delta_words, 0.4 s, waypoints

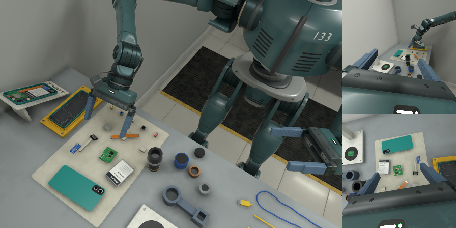R -123 639 410, -28 79 -54, -89 0 46, 110. L 313 496 283, -100 7 4, 7 36 93, 110. Base. Camera 773, 9 81 58, 99 -11 0

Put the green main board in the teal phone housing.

R right 1 down 29 near 12 tipnear 1 close 46 L right 0 B500500500
